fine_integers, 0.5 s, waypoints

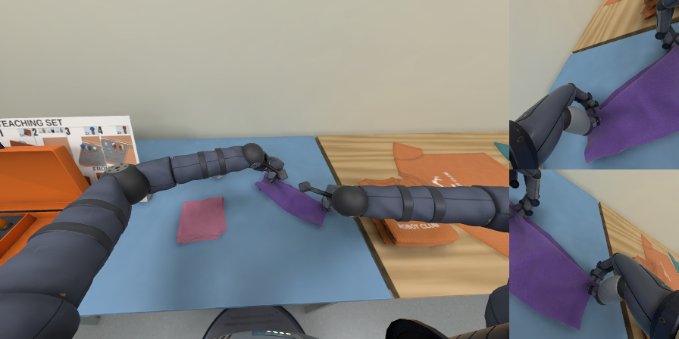R 436 -266 15, 1 -1 -100, 88 -47 1, 1, tips 16 42 122, 23 58 124, 6 57 124, -10 43 57, -22 42 51. L 568 -103 15, 2 -2 -100, -71 71 -3, 2, tips 16 -40 123, 23 -56 125, 6 -58 124, -10 -43 57, -22 -42 51. Base. Head -3 46. Camera 130 -4 532, 70 -4 -72, -5 -100 0
43581,-26586,1483,26891,16047,78,70,1625,4200,12193,2266,5844,12389,646,5697,12375,-986,4269,5655,-2190,4171,5125,56794,-10324,1518,-11976,28972,-398,158,1617,-4042,12261,2314,-5624,12454,648,-5776,12435,-980,-4256,5676,-2160,-4186,5120,0,0,0,-510,8001

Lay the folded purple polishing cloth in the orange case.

43604,-26604,2029,26903,16069,16,0,1617,4998,11934,2211,5331,12346,631,5173,12288,-994,4269,5692,-2163,4197,5079,56860,-10232,2019,-11985,28972,-312,0,1615,-4943,11960,2239,-5190,12318,588,-5353,12265,-982,-4349,5617,-2115,-4205,5060,1,-1,-2,-506,8002
